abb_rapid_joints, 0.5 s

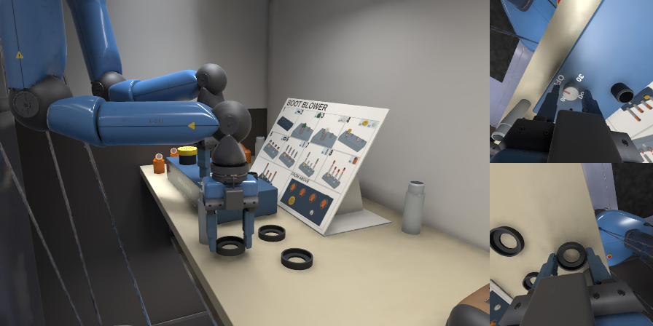R joints 15 -8 99 0 -91 78, 371 -294 30, 0 0 -100, -100 5 0, 56. L joints -40 7 95 0 -101 164, 384 -41 99, 0 0 -100, 83 56 0, 46. Torso joints 786. Base. Camera 238 -887 330, 25 94 -24, 97 -26 1
T_ROB_R: MoveAbsJ [15.0,-8.5,99.3,0.0,-91.0,77.6], vmax, fine, tool0;
T_ROB_R: g_MoveTo 56.1;
T_ROB_L: MoveAbsJ [-40.1,6.6,95.1,0.1,-101.5,163.9], vmax, fine, tool0;
T_ROB_L: g_MoveTo 45.6;
Set_torso [785.8];
Set_base [0.0,0.0,0.0];

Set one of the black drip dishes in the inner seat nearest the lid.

T_ROB_R: MoveAbsJ [13.6,-8.0,116.1,0.0,-108.1,78.1], vmax, fine, tool0;
T_ROB_R: g_MoveTo 52.5;
T_ROB_L: MoveAbsJ [-36.3,1.9,111.6,0.6,-112.5,154.8], vmax, fine, tool0;
Set_base [0.2,0.0,0.0];
